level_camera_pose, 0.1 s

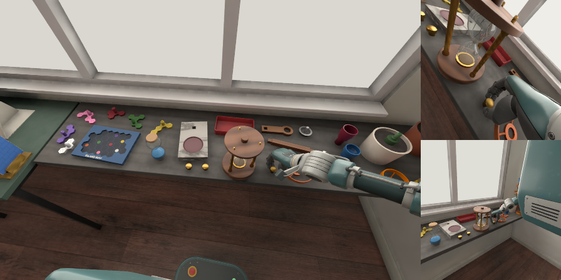R 248 639 336, -3 100 0, -31 -1 95, 19, tips 15 30 124, 24 64 125, 6 65 126, -10 43 56, -22 42 51. Base. Camera 665, 0 80 60, 100 0 0
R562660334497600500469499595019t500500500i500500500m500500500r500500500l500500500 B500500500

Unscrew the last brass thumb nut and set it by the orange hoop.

R562660334498600500469499595004t500508498i499496499m500496499r500499500
